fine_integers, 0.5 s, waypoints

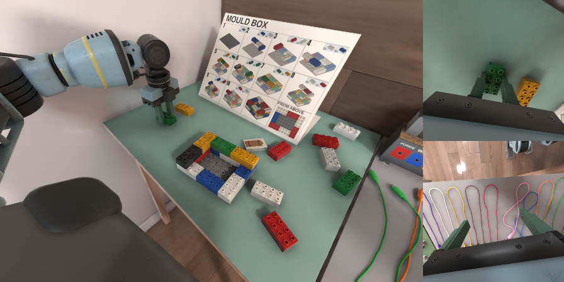R 380 -400 156, -1 -1 -100, 1 100 -1, 110. L 527 454 15, -1 1 -100, 100 1 -1, 31. Base. Head 35 44. Camera 208 47 377, 59 41 -69, 57 -82 0
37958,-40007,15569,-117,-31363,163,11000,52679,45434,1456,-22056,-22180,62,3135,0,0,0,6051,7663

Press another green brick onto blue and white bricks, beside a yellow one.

37962,-39986,15562,-118,-31363,164,11000,52660,45134,4714,-21762,-22468,65,6,-9,15,2,6046,7663
